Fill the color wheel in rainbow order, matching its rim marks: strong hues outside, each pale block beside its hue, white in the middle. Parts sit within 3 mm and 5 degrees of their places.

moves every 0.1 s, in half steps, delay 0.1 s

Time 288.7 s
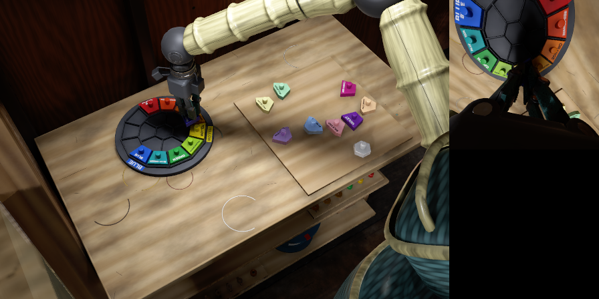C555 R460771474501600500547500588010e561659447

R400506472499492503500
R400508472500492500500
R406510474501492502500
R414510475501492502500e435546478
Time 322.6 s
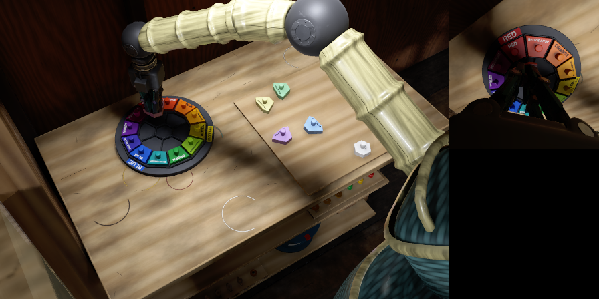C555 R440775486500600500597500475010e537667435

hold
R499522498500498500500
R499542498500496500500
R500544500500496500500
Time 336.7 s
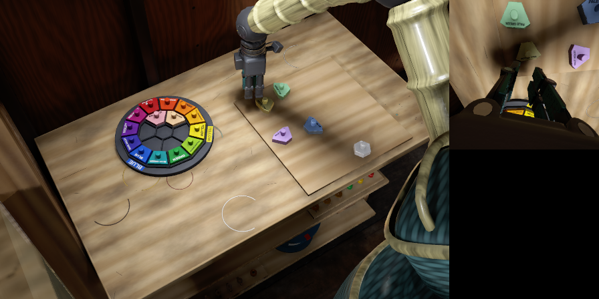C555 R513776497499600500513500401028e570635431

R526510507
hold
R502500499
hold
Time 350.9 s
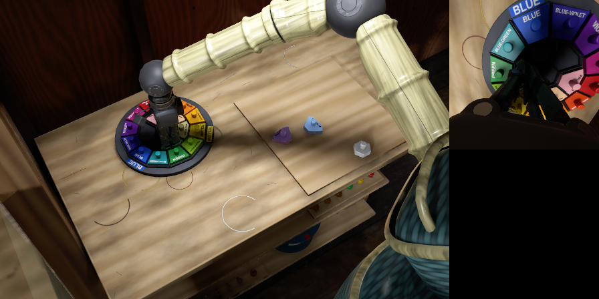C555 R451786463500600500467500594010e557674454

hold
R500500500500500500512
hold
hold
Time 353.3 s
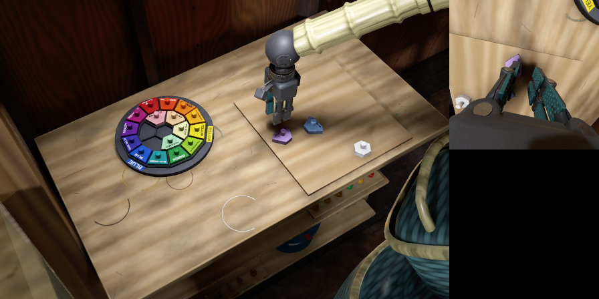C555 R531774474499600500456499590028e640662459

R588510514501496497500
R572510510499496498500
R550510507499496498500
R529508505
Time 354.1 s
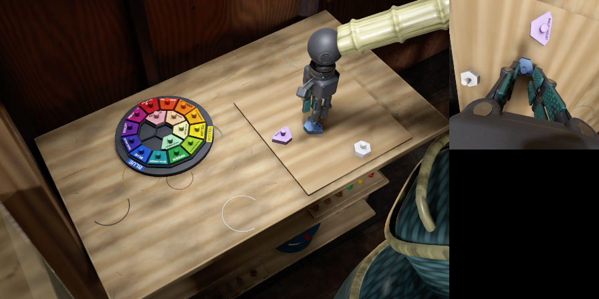C555 R551777477500600500453500588028e658667457

R501522502
R501544502e487516513
R500546500e490518514
R500536500
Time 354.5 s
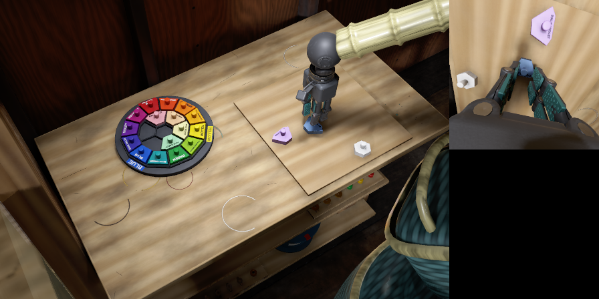C555 R552783478500600500453500588028e656670459

R501522497
R499512498
R500506500
R500502500
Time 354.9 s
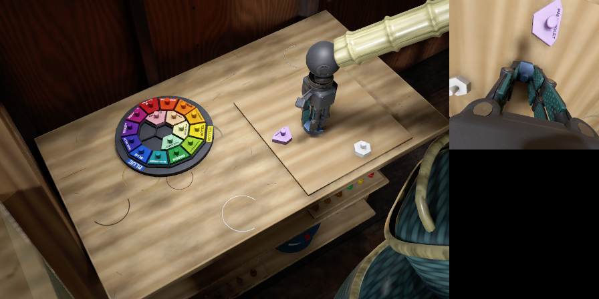C555 R552788477500600500453500588028e654671460

hold
hold
hold
R499500498500500500472
hold
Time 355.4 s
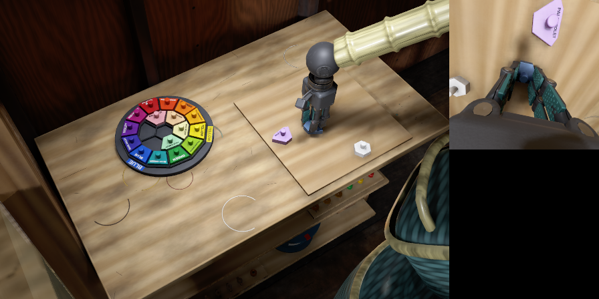C555 R552788477500600500453500588026e654671460

hold
R500498500
R500492500
R500458500
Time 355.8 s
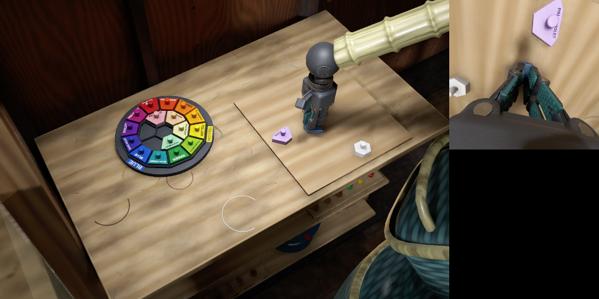C555 R552788478500600500453500588010e655671460

R494426499502502499500e518478481
R471432495502514499500
R442460493500528500500
R422480491499544498500
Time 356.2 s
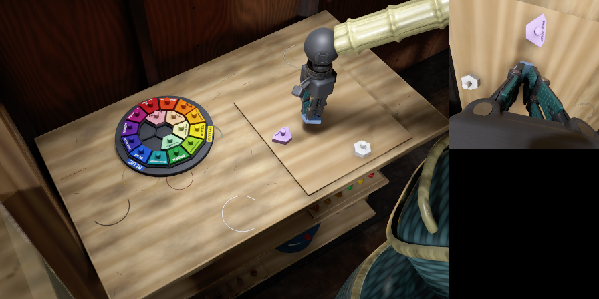C555 R545775477500600500463500593010e651664457

R416486489500556500500e406458502
R416488489501560502500e407464501
R416490489501560502500e407466497
R414492490501560502500e404468492
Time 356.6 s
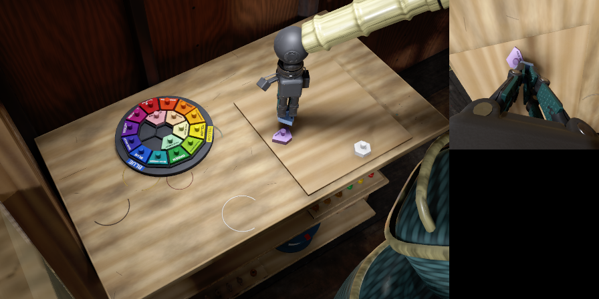C555 R527772474500600500506500600010e629655457

R414496490500560500500
R414496490500560500500
R414496490501562502500
R416496489501560502500e410482480
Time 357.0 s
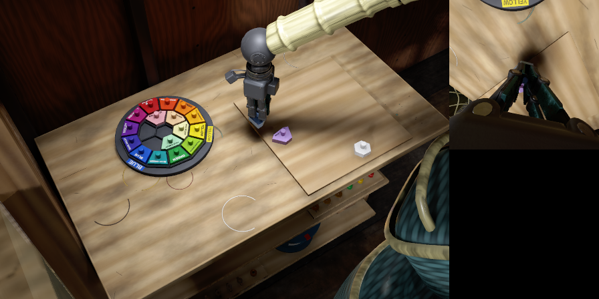C555 R508771472501600500551499586010e606649453

R416498489501560502500e410488480
R414500490501560502500e407490475
R413500488501562502500
R413500488500560500500
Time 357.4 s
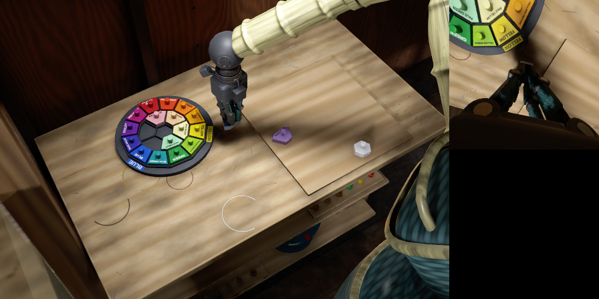C555 R489771470501600500584499554010e585646448

R414500490501560502500
R414502490501560502500e413502466
R416502489501560502500e416508467
R417504490501560502500e415512463
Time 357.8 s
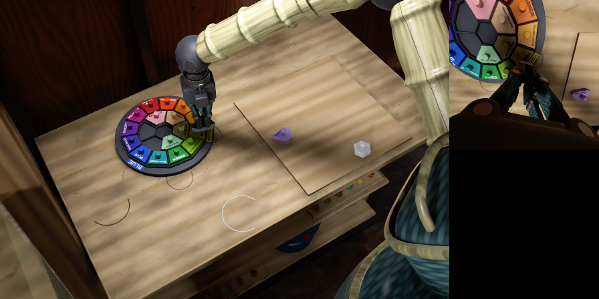C555 R470772467501600500599499511009e565647440

R414504490501562502500e413514459
R414506490500560500500e415520458
R417508490500558500500e419524460
R424510490501554502500e428526464
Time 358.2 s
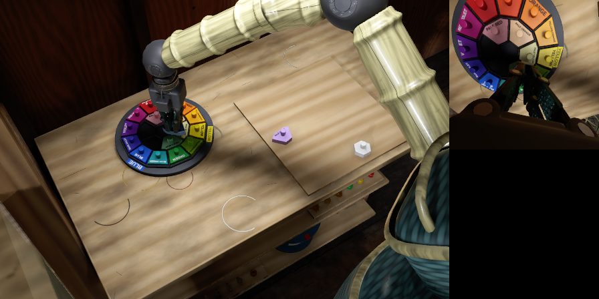C555 R451773465501600499594499465009e546652431

R432510492501546502500e437524467
R450508493501534502500e453522476
R466508496501522502500e471516485
R484504498501510502500
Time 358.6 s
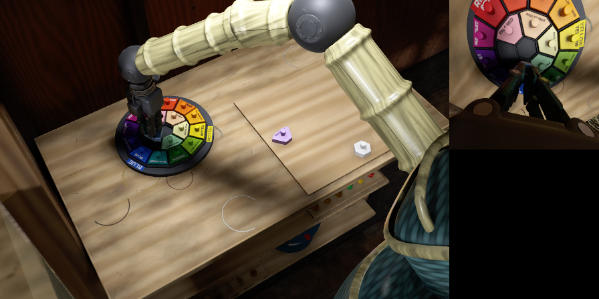C555 R439775464500600500581500441009e535657425

hold
R502498499500500500500
hold
R500504500
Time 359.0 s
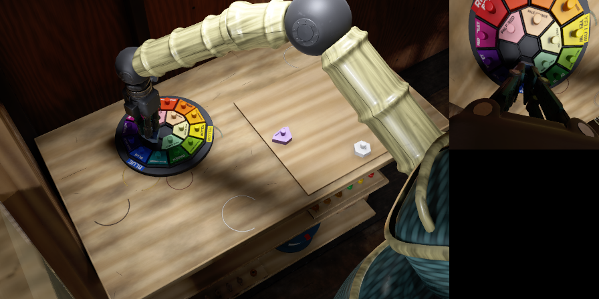C555 R439775463500600500580500440009e535657425

R500522500500496500500
R501540497500494500500
R499544498
R499536498
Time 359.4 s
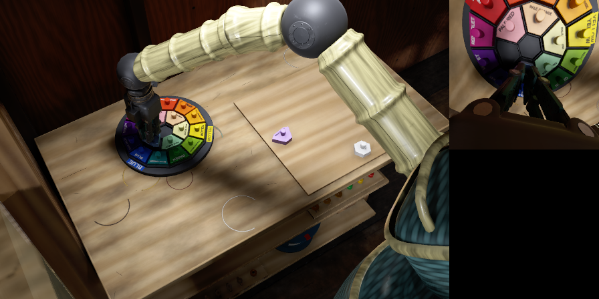C555 R438782463500600500582500442009e533660426

R501522497
R502514499
R500506500
hold
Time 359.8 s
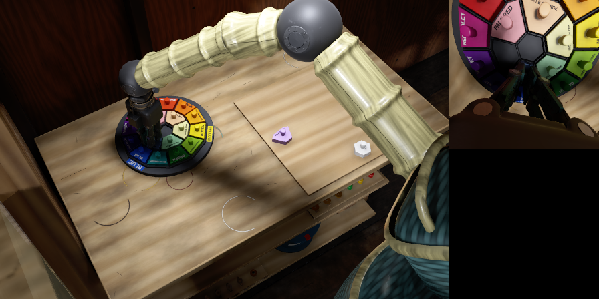C555 R439786463500600500582500442009e532662427

hold
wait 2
R500500500500500500512
hold
hold
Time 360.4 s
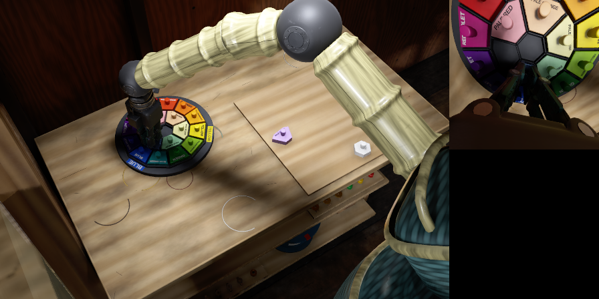C555 R438786463500600500582500442021e532662427

hold
R499482498
R499450498e517476496
R520440501500496500506e533462500
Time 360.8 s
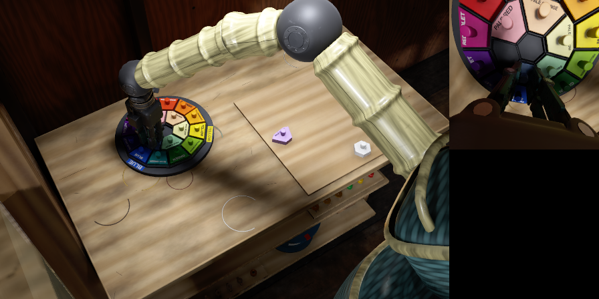C555 R438783463500600500582500442022e533660426

R557456503500492500500e550452507
R585478506500490500500e565448515
R598486507500488500500e573448516
R603488506499488498500e575452515
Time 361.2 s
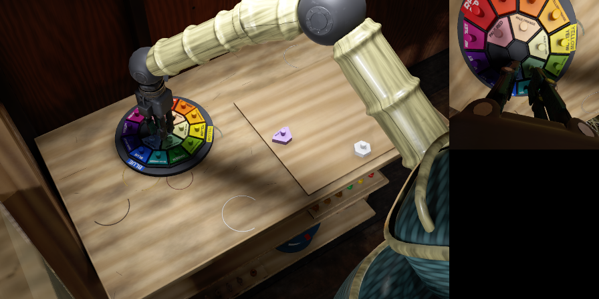C555 R452775464499600500585501447028e547648428

R603492506499488498500e575458515
R603494506499488498500e576462514
R604496505499488498500e576464514
R604496505500488500500e578468513
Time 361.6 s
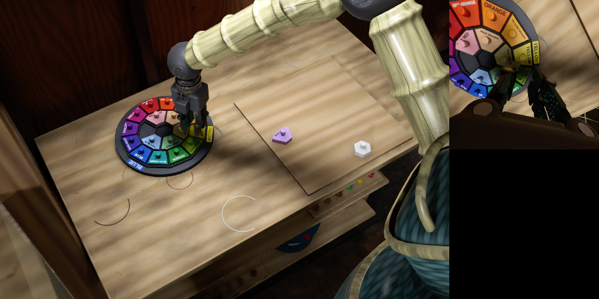C555 R475773466500600500590500456028e564639432

R604498505500488500500e577472511
R604500505499488498500e576476510
R603500506501488497500e579478510
R603502506501488497500
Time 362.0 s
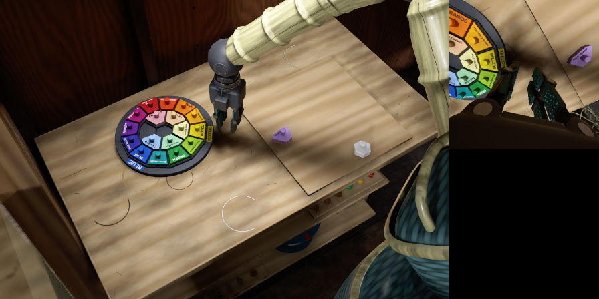C555 R498773467499600500593501464028e582633434

R603506506499488498500
R598508507499488498500
R590508505499488498500e568492505
R572510503500488500500e557498506
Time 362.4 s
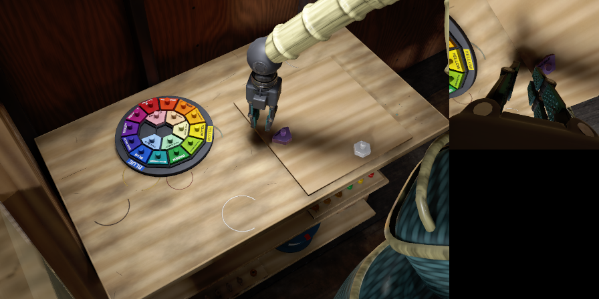C555 R520775468499600500596500473028e598630435

R550510503502492499500e537500505
R530508502501496497500e517500503
hold
hold
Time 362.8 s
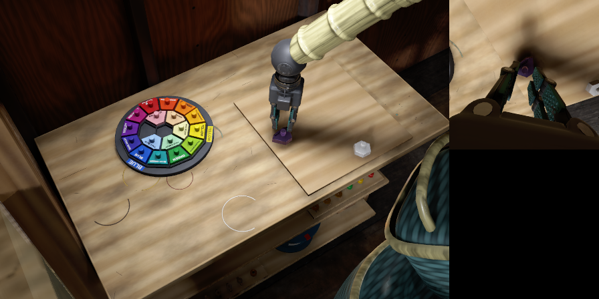C555 R530777469500600500598500478028e604630436

hold
hold
R499522498
R499544498
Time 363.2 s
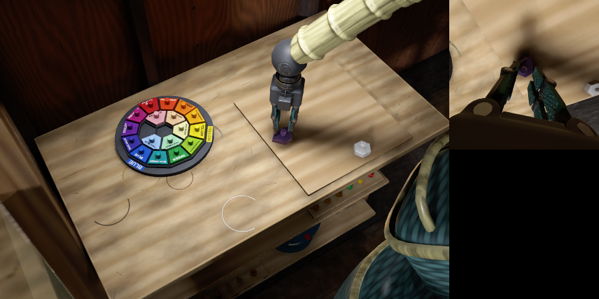C555 R530777469500600500598500478028e602631437

R499546498
R501536497
R502524499e491512511
R500514500
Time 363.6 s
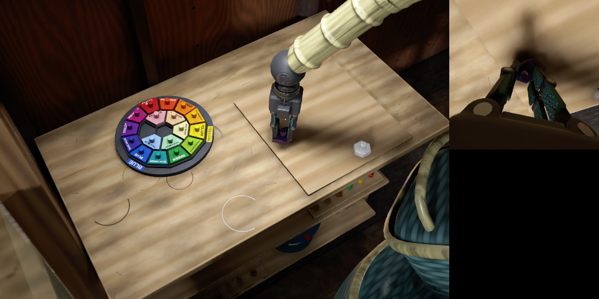C555 R530787468500600500598500478028e597635440

R498506501
hold
hold
hold
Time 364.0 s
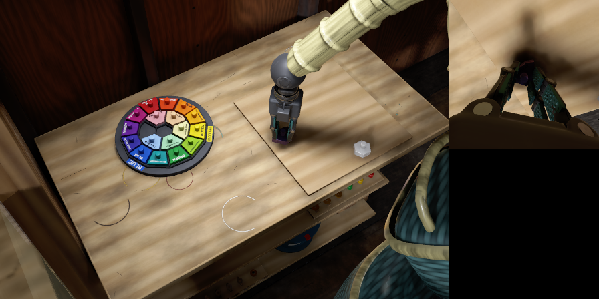C555 R530788469500600500598500478028e597635440

R500500500500500500472
hold
hold
hold
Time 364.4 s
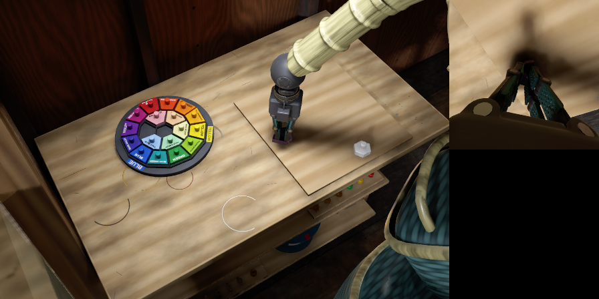C555 R530788469500600500598500478010e597635440

R499492498
R499458498
R494426499500498500500e542470477
R469430501500490500500e526484488
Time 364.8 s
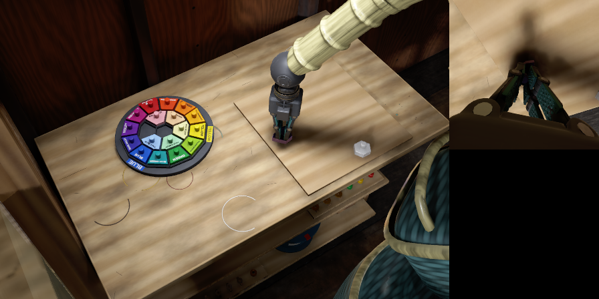C555 R529782469500600500598500479010e602631437

R437458503500482500500e489504502
R413480507499480498500e460518512
R403484506500480500500e448524515
R401486506501478502500e444526518
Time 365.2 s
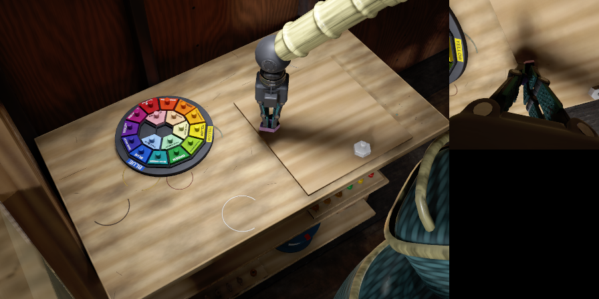C555 R515773470501600500600499491010e595634439

R401492506501478502500e442530517
R401496506500480500500
R402496505500480500500
R401496506499478503500
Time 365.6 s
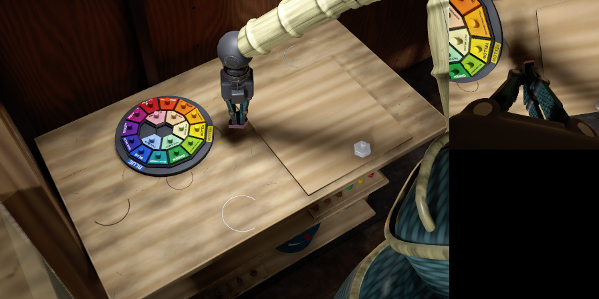C555 R493771471501600500600499507010e581641441

R402500507499478503500e439542514
R402502507501480502500e437544510
R402502505501480502500e435544507
R402502505501478502500e433546504
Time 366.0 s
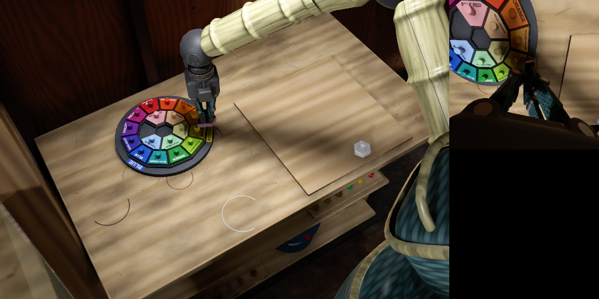C555 R471771472501600500597500523010e566651444

R401504506501478502500e431550500
R402508507501480502500e430554499
R403508506501480502500e428558497
R411510504501478502500e435558495
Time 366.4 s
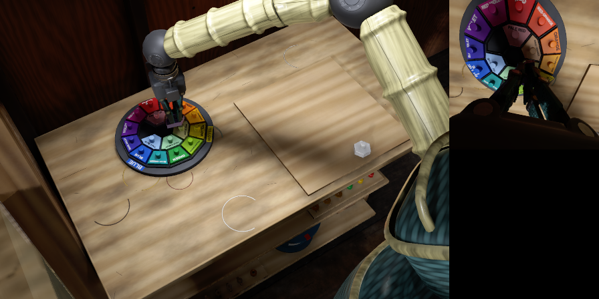C555 R450772474501600500592500539010e551663444

R421512504501480502500
R441512505501484502500
R462510504501488502500
R481506500
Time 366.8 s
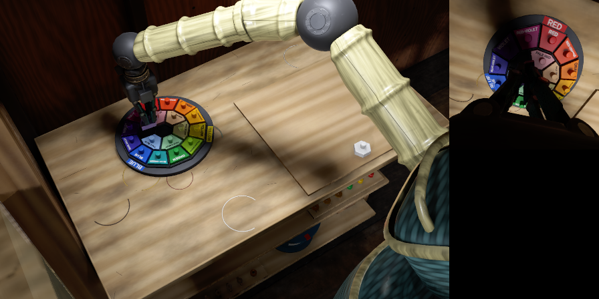C555 R434774475500600500586500551010e540673442

hold
hold
hold
R503522501500498500500
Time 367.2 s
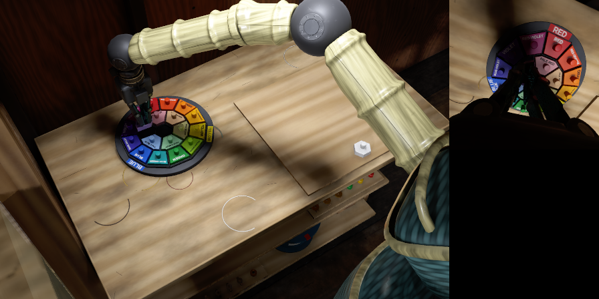C555 R433775475500600500585500553010e540673442

R503542501
R501546502
R500534500
R500522500
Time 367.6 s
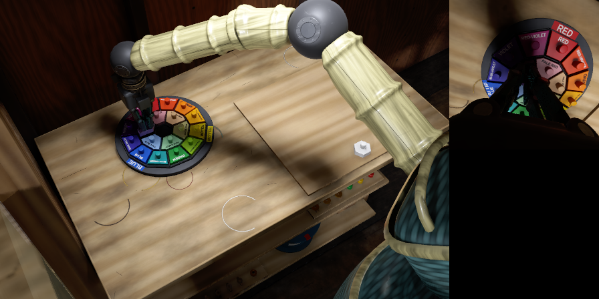C555 R433783475500600500585500553010e538677443

R502514499
R500508500
hold
hold
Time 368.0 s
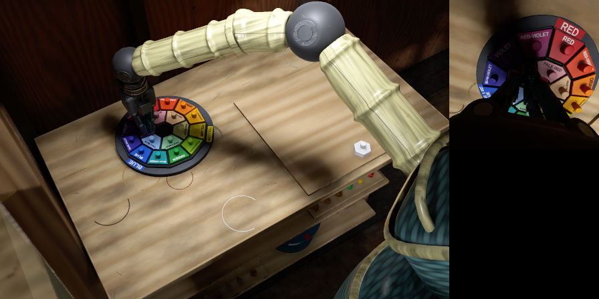C555 R433786475500600500585500553010e538678443

R501498497500500500512
hold
R500500500
hold
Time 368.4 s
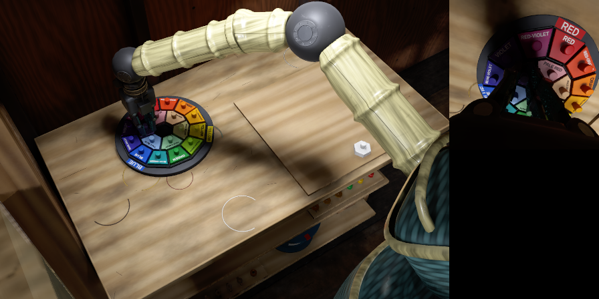C555 R433786475500600500585500553022e538678443

R500494500
R500466500e508486502
R506440498500500500506e519470500
R538448496e541452504
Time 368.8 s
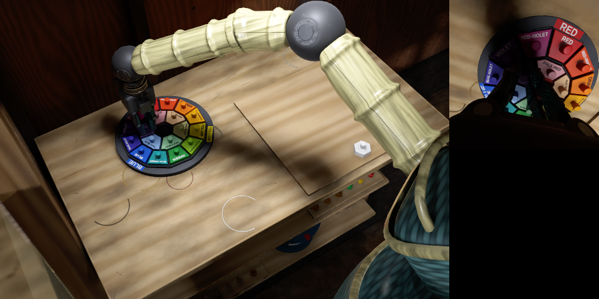C555 R433781475500600500585500553022e540675443

R573472490e563442511
R595486488e578438516
R602490488e582440515
R604490486499502498500e583446512
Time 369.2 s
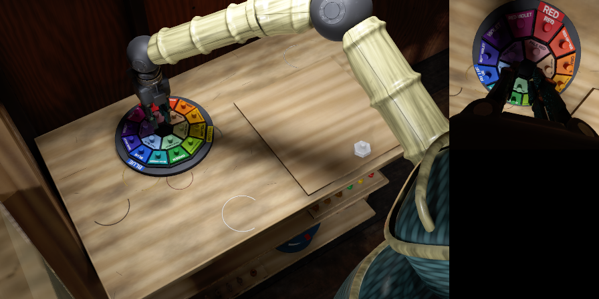C555 R450775473499600500585500553028e555661446

R607492487e583450510
R609496488e584454507
R607496487e583458505
R605496485e582462504
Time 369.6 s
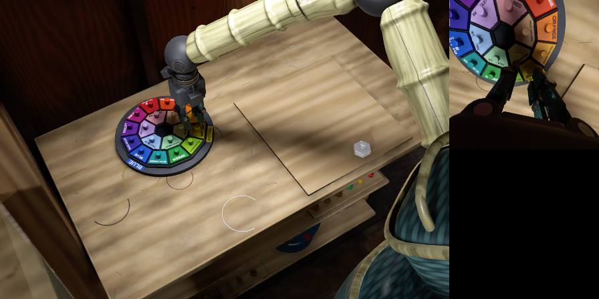C555 R473774470499600500585500552028e574651447

R604496487499502498500e582464501
R607498487e583468498
R607498487e583472495
R605498488e583474495
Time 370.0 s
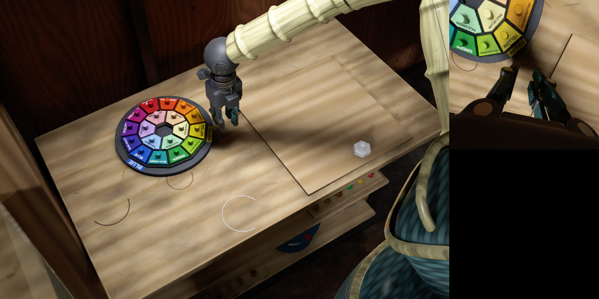C555 R496773467499600500586501552028e593643447

R605498488e584476493
R607500487e584478490
R605500485501502497500e586482489
R604500486
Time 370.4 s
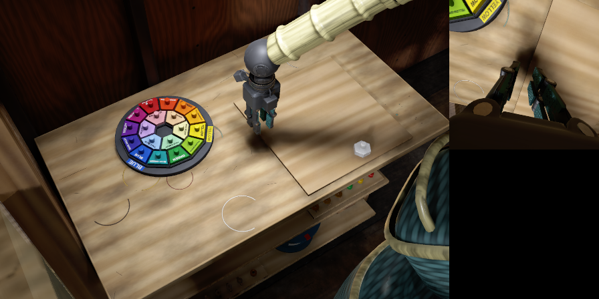C555 R519773464499600500586501552028e612638445

R605500488
R605502488
R604502486e592494480
R605502488499502498500e595498478
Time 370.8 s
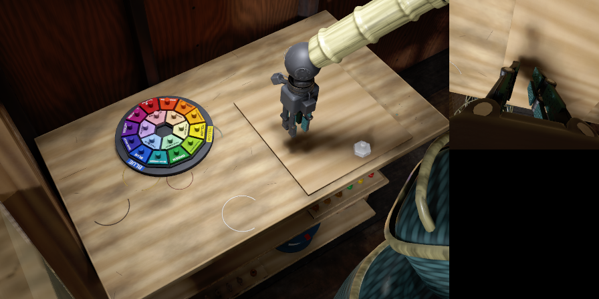C555 R542774462500600500586500551028e632636441

R605504488e593498474
R605504488e593500470
R602506488e591502466
R596508489e582504465
